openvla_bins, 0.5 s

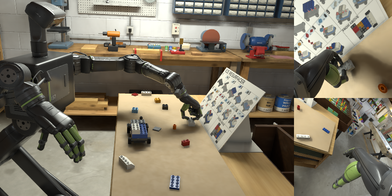R -229 138 708, -5 94 33, 97 12 -21, 96, tips 15 -12 123, 21 106 124, 4 106 125, -13 107 122, -28 104 102. L 217 112 1326, -5 94 33, -100 -5 1, 7, tips 18 -30 106, 18 -62 108, 7 -43 68, -10 -40 61, -21 -40 55. Base. Camera 563, 5 -94 -33

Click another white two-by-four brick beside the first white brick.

128 128 128 128 128 128 255 128 128 128 128 128 128 128 128 128 128 128 128 128 128 128 128 113 122 128 128 128 0 128 128 128 128 128 128 128 127 126 127 127 126 128 127 126 128 128 128
